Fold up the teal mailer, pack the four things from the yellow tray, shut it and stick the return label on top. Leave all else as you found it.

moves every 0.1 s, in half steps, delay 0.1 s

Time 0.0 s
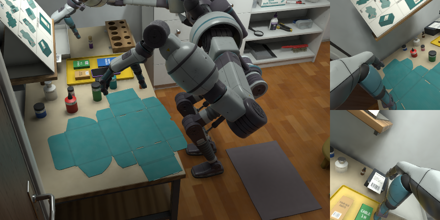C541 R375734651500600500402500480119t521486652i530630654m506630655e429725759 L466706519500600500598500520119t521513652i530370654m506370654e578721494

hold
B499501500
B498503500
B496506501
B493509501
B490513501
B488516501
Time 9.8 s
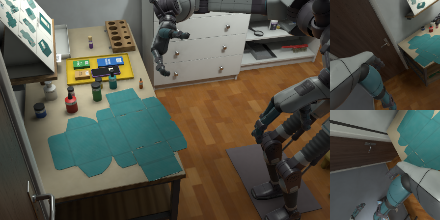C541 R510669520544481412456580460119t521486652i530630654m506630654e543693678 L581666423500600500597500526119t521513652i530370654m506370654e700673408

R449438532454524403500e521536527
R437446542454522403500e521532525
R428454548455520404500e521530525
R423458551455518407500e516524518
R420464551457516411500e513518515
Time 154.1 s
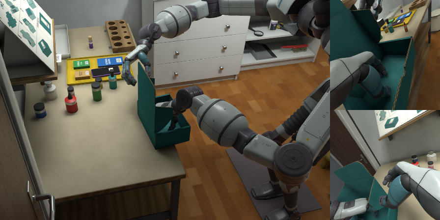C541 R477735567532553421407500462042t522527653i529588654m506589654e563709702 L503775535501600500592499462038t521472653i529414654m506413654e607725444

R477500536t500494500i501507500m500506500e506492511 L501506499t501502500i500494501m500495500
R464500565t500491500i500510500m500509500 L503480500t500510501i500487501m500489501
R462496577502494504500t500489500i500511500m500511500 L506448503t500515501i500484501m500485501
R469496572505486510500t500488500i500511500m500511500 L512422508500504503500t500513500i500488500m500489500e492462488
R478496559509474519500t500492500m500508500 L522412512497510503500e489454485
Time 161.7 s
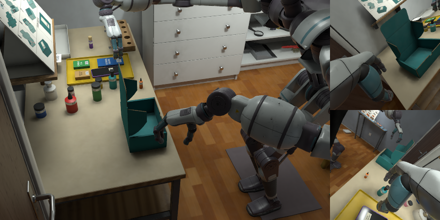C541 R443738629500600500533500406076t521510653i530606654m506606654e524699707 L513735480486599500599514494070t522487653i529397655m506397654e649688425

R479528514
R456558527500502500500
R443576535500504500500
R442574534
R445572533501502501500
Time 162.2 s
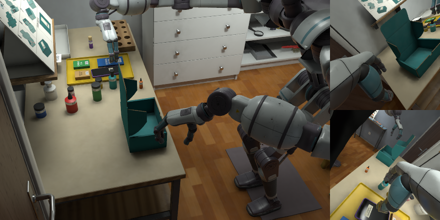C541 R436747633501600500532499405076t521510653i530606654m506606654e523702703 L513735480486599500599514494070t522487653i529397655m506397654e649688425

R452564529501502501500
R470540518
R488514508
hold
R500498500
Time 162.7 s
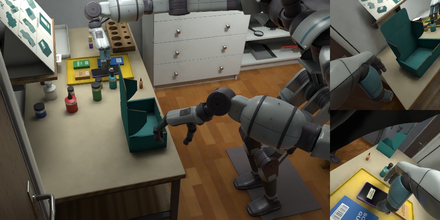C541 R426760639501600499531499405076t521510653i530606654m506606654e519705694 L513735479486599500599514494070t522487653i529397655m506397654e649688425

R500504500501502501500
R499526499t500499500i500501500m500501500e501502501
R497546500501500501500
R497552500
R497548500
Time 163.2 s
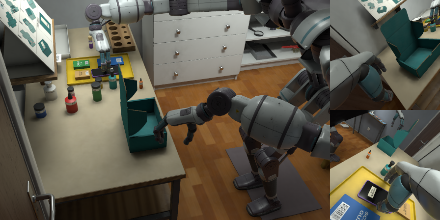C541 R426766639500600501530501405078t521509653i530607654m506607654e519706693 L513735480486599500599514494070t522487653i529397655m506397654e649688425

R499540501
R500532500
R500518500
hold
hold
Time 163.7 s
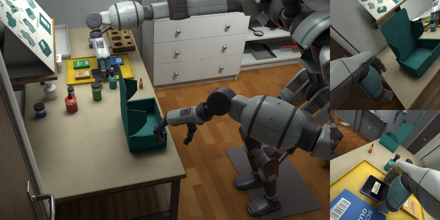C541 R425774640500600501530501405078t521509653i530607654m506607654e519709691 L513735480486599500599514494070t522487653i529397655m506397654e649688425

hold
hold
R500502500
R499502501 L499500501
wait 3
Rt500504500i500496500m500497500
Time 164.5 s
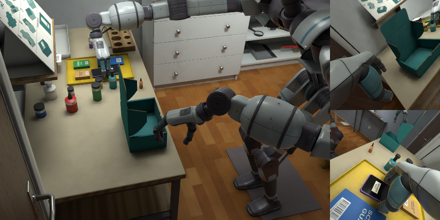C541 R425775640500600501530501405078t521509653i530607654m506607654e519709691 L513735480486599500599514494070t522487653i529397655m506397654e648688425

Rt500506500i500494500m500495500
hold
Rt500499500i500495500m500495500
Ri500499500m500495500
Rt500503500i500498500m500499500
Rt500510500i500497500
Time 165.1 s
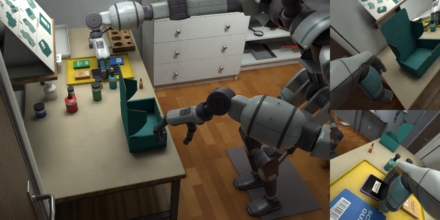C541 R425775640500600501530501405071t521510653i530601654m506601654e519709691 L513735480486599500599514494070t522487653i529397655m506397654e648688425

Rt501515500i500493500m500499500
hold
Rt501513499i500491499m500496499
Rm500495499
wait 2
R504470498
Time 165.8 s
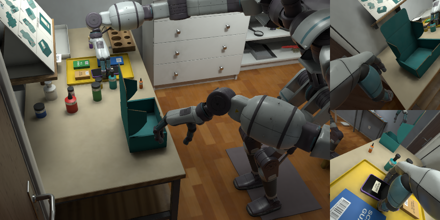C541 R425775640499600501530501405068t521513653i530601654m506602654e519709691 L513735480486599500599514494070t522487653i529397655m506397654e648688425

R507436495
R518408489e506468538
R532400480e510468545
R548398471e516472550
R559402462497502500500e521478552
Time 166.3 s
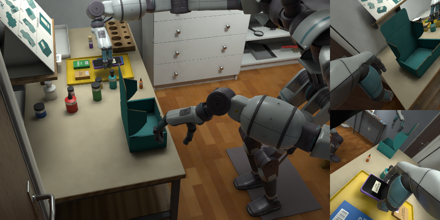C541 R432753636499600501530502405068t521513653i530600654m506601654e522703701 L513735480486599500599514494070t522487653i529397655m506397654e648688425

R566420458497512500500
R570442456497526500500
R572466455494542500500
R570482456493554502500 L500500500
R572494457490562502500e561494581
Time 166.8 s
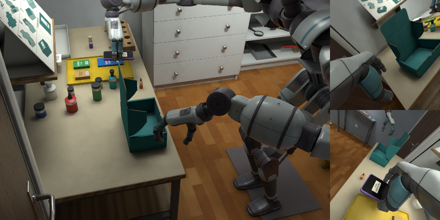C541 R449740624497600501502501400068t521513653i530600654m506601654e533701718 L513735480486599500599514494070t522487653i529397655m506397654e648688425

R572496457489566503500
R569498458490564505500
R566498458492560503500
R565500459492558503500
R563502461492558503500e522514515
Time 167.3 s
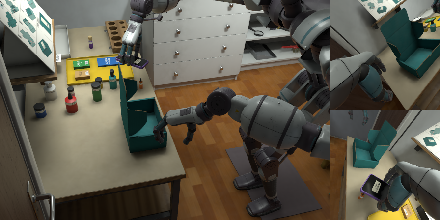C541 R465739614494600498453495412068t521513653i530600654m506601654e543699731 L513735480486599500599514494070t522487653i529397655m506397654e648688425

R563498461492558503500e511522502
R565498456493560505500e497528489
R566500455493562505500e482536470
R566500449493562505500e465548446
R564502439496554504500e452556423
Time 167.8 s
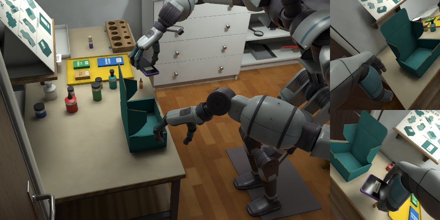C541 R483739602488599496411487456068t521513653i530600654m506601654e543707727 L513735480486599500599514494070t522487653i529397655m506397654e648688425

R559506424497540506500e442562400
R553510407499526504500e439562384
R545516392500512503500e441558372
R540516382e445550368
R536518378503500503500e453544365
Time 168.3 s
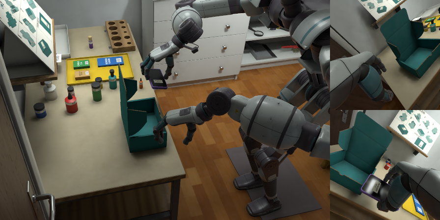C541 R496742577484599496404483476068t521513653i530600654m506601654e528722699 L513735480486599500599514494070t522487653i529397655m506397654e648688425

R529518377e461536366
R519516376e468528367
R502516382500500500500e474520378
R480516395500500497500e480510397
R453518413500500494500e487502420
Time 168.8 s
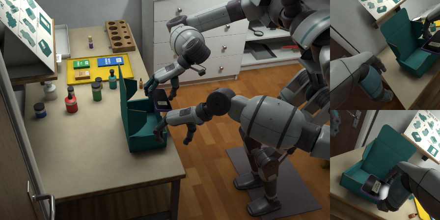C541 R499746549483599497404483476068t521513653i530600654m506601654e521728671 L513735480486599500599514494070t522487653i529397655m506397654e648688425

R422522431501500493500e489494441
R416518452501500493500e490490461
R448510477500498494500
hold
R499496504
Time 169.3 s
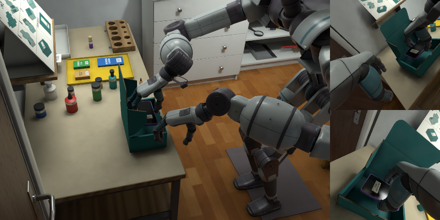C541 R484751535490599499404490475068t521513653i530600654m506601654e518727655 L512735480486599500599514494070t522487653i529397655m506397654e648688425

hold
hold
R491528498500500494500
R484556496501500487500
R486572498502500486500e511522500
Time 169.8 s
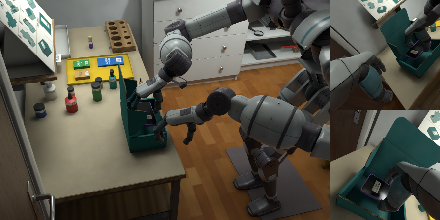C541 R483756535494600499403494475068t521513653i530600654m506601654e519730656 L513735480486599500599514494070t522487653i529397655m506397654e648688425

R490568499501500490500e511518502
R494560500500500494500
R496552499500500497500
R497544500
R499534499
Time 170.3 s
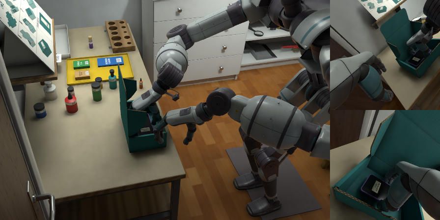C541 R482771535499600500403499475068t521513653i530600654m506601654e522734656 L513735480486599500599514494070t522487653i529397655m506397654e648688425

R500520500500500500500
hold
hold
R500500500t500510500i499494500m500497500
Rt500503500i500498500m500499500
Rt500499500i500501500m500501500
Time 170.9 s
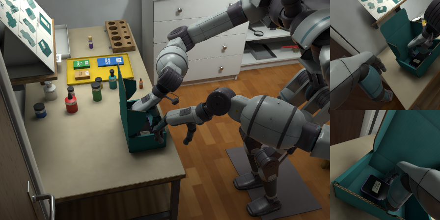C541 R481775535499600500403499475068t521513653i530601654m506602654e523736656 L513735480486599500599514494070t522487653i529397655m506397654e648688425

hold
Rt500499500i500501500m500501500
Rt500499500i500501500m500501500
Rt500497500i500503500m500504500
Rt500495500i500506500m500506500
Rt500497500i500505500m500507500
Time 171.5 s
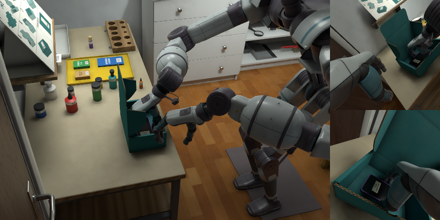C541 R481775535499600500403499475074t521510653i530604654m506604655e523736656 L513735480486599500599514494070t522487653i529397655m506397654e648688425

Rm500506500
hold
hold
R497492500
R497456500e486478498
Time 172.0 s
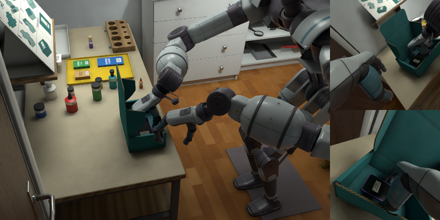C541 R482775535500600500403499475080t521509653i530608654m506609655e523736656 L513735480486599500599514494070t522487653i529397655m506397654e648688425

R500416500e477462495
R510386504e473454494
R524382509499500504500m500499499e477458498
R559404522498500511500m500498500e488474513
R589434536498500517500m500497500e498492528
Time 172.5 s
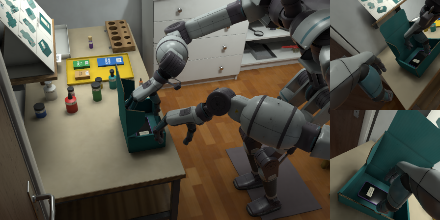C541 R483754536498600499403498475081t521508653i530608654m506611654e518728656 L513735480486599500599514494070t522487653i529397655m506397654e648688425

R593462561497500519500e509504552
R576478583496500516500e514506576
R541492609498500509500e521500607
R508496627500500503500e528488632
R480492637e534472646
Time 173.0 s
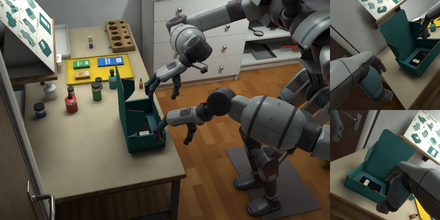C541 R502743553483598495405482476080t521508653i530608654m506608654e521727673 L513735480486599501599514494070t522487653i529397655m506397654e648688425

R467490639503500497500e544462650
R456486636503498494500e551450648
R447482631503494494500e560440642
R443488621503484494500e568434639
R437494613504470496500e575428629
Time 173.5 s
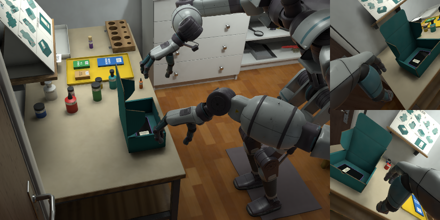C541 R493740588485599496405485473080t521508653i530608654m506608654e533717711 L513735480486599500599514494070t522487653i529397655m506397654e648688425

R433502599505454494500e574426614
R429504586504442496500e565430589
R430504576503440497500e548436563
R435506568503444497500e531452540
R439506563503446497500
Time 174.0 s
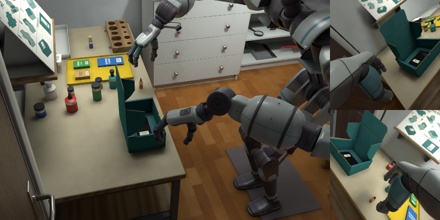C541 R476740614491600496424491436080t521508653i530608654m506608654e550699737 L513735480486599500599514494070t522487653i529397655m506397654e648688425

R440510562503446497500
R440510562503448497500
R439508563504446496500
R435508568506442497500
R431512572506438497500
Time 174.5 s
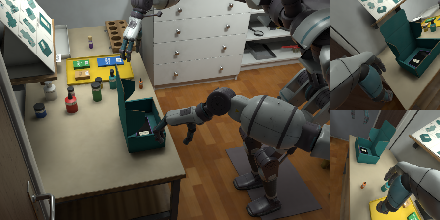C541 R461742631495600496463495407080t521508653i530608654m506608654e550695738 L513735480486599500599514494070t522487653i529397655m506397654e648688425

R427516577507436495500
R425524578508438494500e430512425
R424538577507450495500e432506424
R425556578507466498500
R427578579507482498500
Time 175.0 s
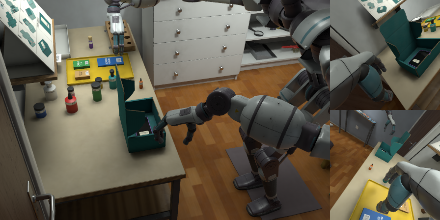C541 R440748653499600497518497402080t521508653i530608654m506608654e533700719 L513735480486599500599514494070t522487653i529397655m506397654e648688425

R436578569
R463552540
hold
hold
hold
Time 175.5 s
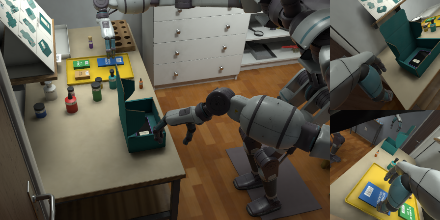C541 R430760665500600499523499403080t521508653i530608654m506608654e528703711 L512735480486599500599514494070t522487653i529397655m506397654e648688425

hold
hold
R497504500
hold
L500500500
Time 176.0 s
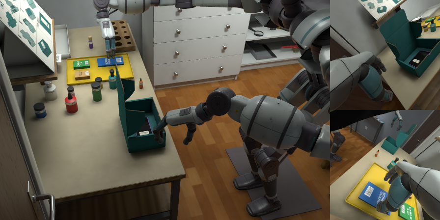C541 R430761665500600500523500403080t521508653i530608654m506608654e528703711 L513735480486599500599514494070t522487653i529397655m506397654e648688425

hold
hold
R503534503500502500500t500499500i500501500m500501500
R507564504500504500500t500497500i500503500m500503500
R509574505e509524502
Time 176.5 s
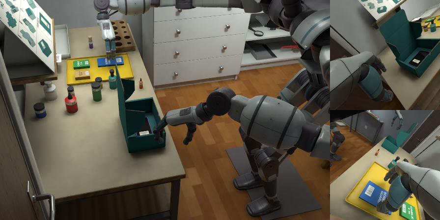C541 R431767665500600500522500402082t521507653i530609654m506609654e528705710 L513735480486599500599514494070t522487653i529397655m506397654e648688425

R503556503500502500500t500498500
R501532501
hold
hold
hold
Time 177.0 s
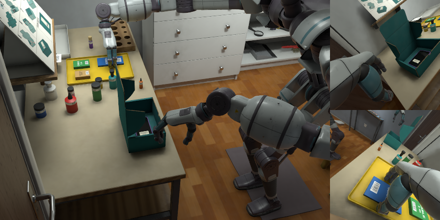C541 R431775666500600500521500402085t521505653i530611654m506610654e529708710 L513735480486599500599514494070t522487653i529397655m506397654e648688425

hold
hold
R501498499
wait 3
Rt500503500i500496500m500496500
Rt500504500i500494500m500495500
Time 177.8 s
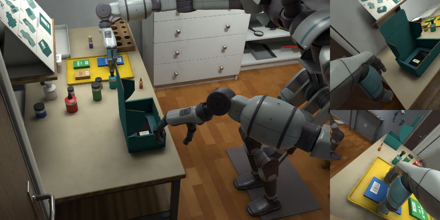C541 R431775666500600500521500402084t521506653i530610654m506610654e529708710 L513735480486599500599514494070t522487653i529397655m506397654e648688425

Rt500504500m500495500
Rt500504500i500494500m500495500
Rt500504500i500495500m500495500
Rt500504500i500495500m500495500
Rt500499500i500499500m500495500
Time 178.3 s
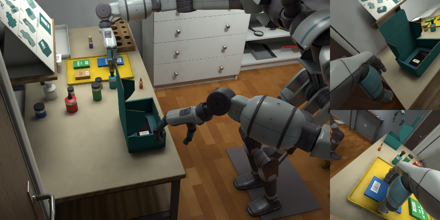C541 R431775666500600500521500402072t521510653i530602654m506602654e529708710 L513735480486599500599514494070t522487653i529397655m506397654e648688425

Rt500502500i500498500m500499500
Rt500507500i500496500
Rt500513500i500493500m500499500
Rm500497500
Rt501513499i500492499m500495499
Rt501512499i499491499
Rt501511499i499492499
Rt501506500i500496500m500498500
R503478497
R505440494
R514406485t500506500i500495500m500497500
